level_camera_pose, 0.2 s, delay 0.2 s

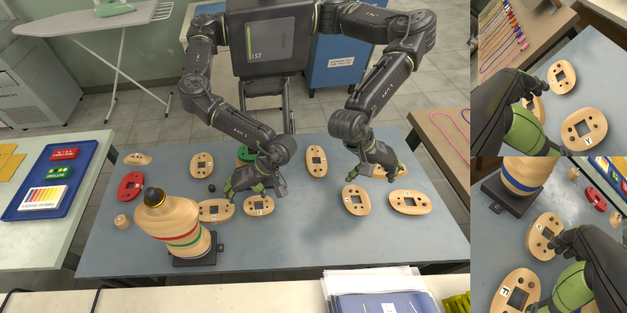R -38 656 351, 2 100 1, -100 2 -7, 85, tips 15 -3 124, 21 97 125, 4 97 125, -13 97 121, -28 95 107. L 306 585 351, 0 100 0, -100 0 5, 93, tips 15 7 124, 21 -101 126, 4 -101 125, -13 -101 122, -28 -101 104. Base. Camera 738, -9 78 61, 99 11 0
R491664338502600501400502493085t500500500i500500500m500500500r500500500l500500500 L576646338500600500400500505093t500500500i500500500m500500500r500500500l500500500 B500500500

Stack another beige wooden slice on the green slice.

R491666338502600501400502495085r500499500l500501500 Lt500501500
